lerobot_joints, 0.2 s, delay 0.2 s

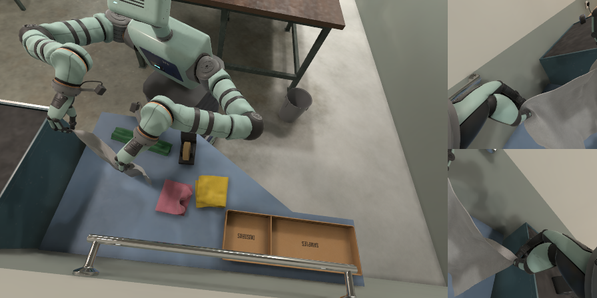R joints 117 39 -59 95 101 -122 116, 590 6 290, 17 -1 -99, 99 1 17, 0, tips 13 36 104, 17 48 105, 3 47 105. L joints 93 83 -44 111 102 -85 83, 591 221 287, 17 -24 -95, -98 0 -18, 0, tips 13 -35 103, 17 -45 105, 4 -43 104. Torso joints 121. Base. Camera 674 526 875, -43 -13 -90, -49 86 11
{"right_j1.pos": 116.7, "right_j2.pos": 39.0, "right_j3.pos": -58.8, "right_j4.pos": 94.7, "right_j5.pos": 100.6, "right_j6.pos": -122.1, "right_j7.pos": 115.7, "right_grip.pos": 0, "right_thumb_x.pos": 12.8, "right_thumb_y.pos": 36.0, "right_thumb_z.pos": 103.5, "right_index_x.pos": 17.3, "right_index_y.pos": 48.2, "right_index_z.pos": 104.8, "right_middle_x.pos": 3.2, "right_middle_y.pos": 46.8, "right_middle_z.pos": 104.7, "left_j1.pos": 93.5, "left_j2.pos": 82.8, "left_j3.pos": -44.1, "left_j4.pos": 111.3, "left_j5.pos": 102.0, "left_j6.pos": -85.2, "left_j7.pos": 83.3, "left_grip.pos": 0, "left_thumb_x.pos": 12.8, "left_thumb_y.pos": -35.4, "left_thumb_z.pos": 103.2, "left_index_x.pos": 17.5, "left_index_y.pos": -45.3, "left_index_z.pos": 104.8, "left_middle_x.pos": 3.8, "left_middle_y.pos": -43.3, "left_middle_z.pos": 104.5, "t1.pos": 120.6, "forward.pos": 0.0, "left.pos": 0.0, "turn_left.pos": 0.0}

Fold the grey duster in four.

{"right_j1.pos": 117.4, "right_j2.pos": 39.3, "right_j3.pos": -58.8, "right_j4.pos": 94.8, "right_j5.pos": 101.7, "right_j6.pos": -122.5, "right_j7.pos": 116.8, "right_grip.pos": 0, "right_thumb_x.pos": 13.3, "right_thumb_y.pos": 38.8, "right_thumb_z.pos": 102.5, "right_index_x.pos": 17.1, "right_index_y.pos": 45.2, "right_index_z.pos": 103.7, "right_middle_x.pos": 3.4, "right_middle_y.pos": 45.2, "right_middle_z.pos": 104.0, "left_j1.pos": 94.4, "left_j2.pos": 83.0, "left_j3.pos": -44.2, "left_j4.pos": 111.2, "left_j5.pos": 103.1, "left_j6.pos": -86.3, "left_j7.pos": 83.9, "left_grip.pos": 0, "left_thumb_x.pos": 13.8, "left_thumb_y.pos": -44.8, "left_thumb_z.pos": 99.6, "left_index_x.pos": 16.9, "left_index_y.pos": -37.5, "left_index_z.pos": 101.6, "left_middle_x.pos": 4.0, "left_middle_y.pos": -40.8, "left_middle_z.pos": 102.6, "t1.pos": 120.5, "forward.pos": 0.0, "left.pos": 0.0, "turn_left.pos": 0.0}
